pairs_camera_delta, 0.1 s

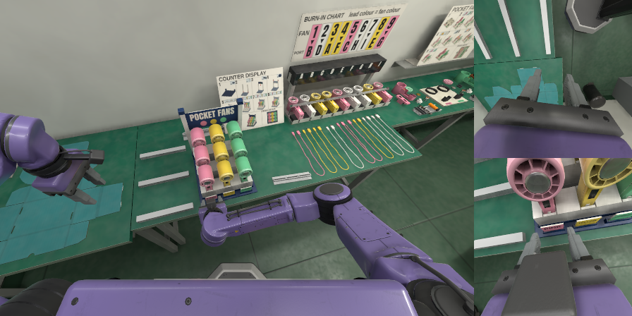R -101 179 730, -18 -14 97, 97 -21 15, 56. L -380 87 476, 0 58 81, 0 81 -58, 46. Base. Head 0 54. Camera 761, 0 -58 -81

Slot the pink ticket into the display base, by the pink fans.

R: position x=+12 y=+12 z=-59 | L: position x=+0 y=+0 z=+0 | base forward=+0 left=+0 turn_left=+0.0
